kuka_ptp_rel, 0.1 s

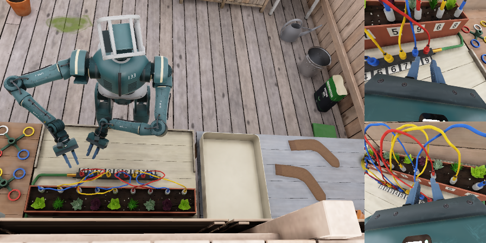R joints 83 68 -90 119 56 -39 37, 529 -210 264, 69 38 -62, 48 -88 0, 27. L joints 73 1 -105 101 18 -72 90, 434 -147 136, 68 -36 -63, -47 -88 0, 27. Torso joints 457. Base. Camera 1037 92 1775, -45 15 -88, 3 99 16

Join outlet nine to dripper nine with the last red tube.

R: PTP_REL {A1 -0.53, A2 2.73, A3 -0.18, A4 4.23, A5 -1.03, A6 -1.06, A7 1.26}
L: PTP_REL {A1 1.67, A2 2.72, A3 0.03, A4 4.00, A5 2.30, A6 -0.50, A7 -0.40}
